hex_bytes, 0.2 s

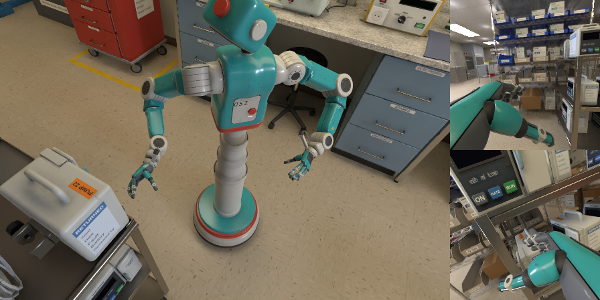R -216 713 422, 36 26 -90, -93 0 -37, 59, tips 10 -4 82, 14 63 84, 3 66 83, -8 66 80, -18 66 69. L 245 719 528, -84 51 -20, 0 36 93, 63, tips 10 8 81, 14 -69 82, 3 -70 83, -8 -70 80, -19 -69 68. Camera 1563, 3 77 64, 100 -4 0

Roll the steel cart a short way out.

80681E82280080080011C800800800800800800800800800800800800800800800800800800800800800000800800800800800800800800800800800800800800800
